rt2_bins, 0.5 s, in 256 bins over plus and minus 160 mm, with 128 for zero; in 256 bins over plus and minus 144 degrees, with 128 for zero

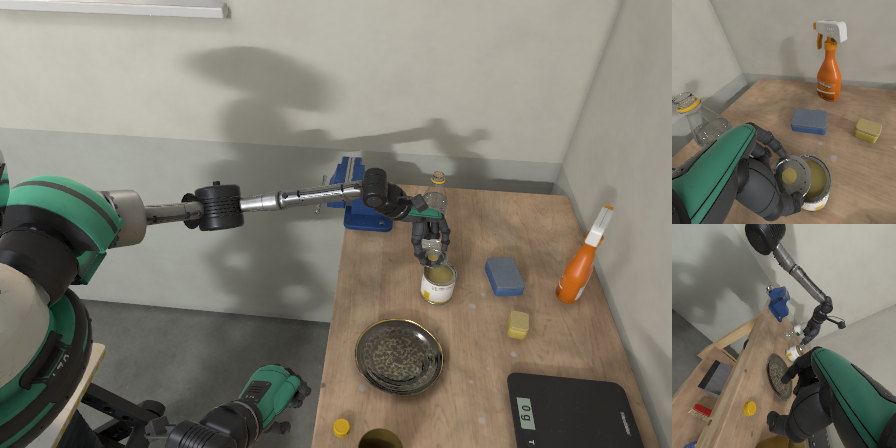R 449 23 155, 36 21 -91, 8 96 25, 26, tips 15 18 124, 15 75 126, 7 44 74, -10 40 66, -21 39 59. L 692 438 108, 28 -29 -91, -70 -71 1, 34, tips 16 -13 124, 16 -79 125, 6 -45 62, -10 -43 56, -22 -42 51. Camera 568 -348 888, -9 74 -67, 99 12 0

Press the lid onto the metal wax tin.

0 128 128 128 128 128 128 185 128 128 128 128 128 128 128 128 128 128 128 128 128 128 128 142 113 116 128 128 128 204 128 128 128 128 128 128 128 128 128 128 128 128 128 128 128
